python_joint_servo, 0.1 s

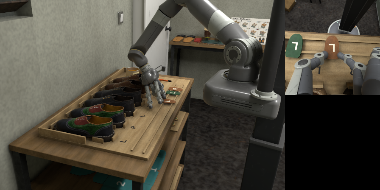R joints 23 52 18 98 -49 79 -113, 468 -115 46, -53 -11 -84, -20 98 0, 28, tips 0 -26 176, 30 122 160, 0 26 178, -30 120 161. Torso joints 852. Base. Camera -135 1151 641, 46 -80 -39, -86 -50 2
arm.servo_j([0.394, 0.914, 0.318, 1.712, -0.859, 1.380, -1.966])
arm.gripper.move(0.028)
arm.move_thumb(0.000, -0.026, 0.176)
arm.move_index(0.030, 0.122, 0.160)
arm.move_middle(0.000, 0.026, 0.178)
arm.move_ring(-0.030, 0.120, 0.161)
torso.move(0.852)
base.move(0.000, 0.000, 0.000)

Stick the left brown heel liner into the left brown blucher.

arm.servo_j([0.396, 0.913, 0.318, 1.714, -0.858, 1.380, -1.968])
arm.gripper.move(0.013)
arm.move_thumb(0.000, -0.025, 0.175)
arm.move_index(0.030, 0.121, 0.160)
arm.move_middle(0.000, 0.021, 0.177)
arm.move_ring(-0.030, 0.120, 0.160)
